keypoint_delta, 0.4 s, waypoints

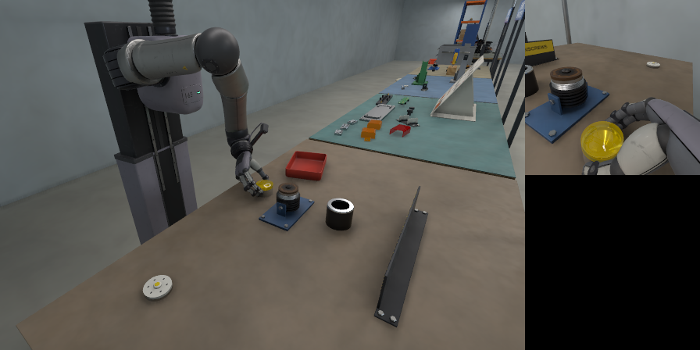R -7 378 662, 64 71 -31, -44 0 -90, 47, tips 13 8 105, 20 67 105, 5 67 105, -9 36 47. Base. Camera 396, -1 46 89, 100 2 0

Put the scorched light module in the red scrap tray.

R500500500509500519491500481t500490500i500512500m500512500r500499506 B500500500
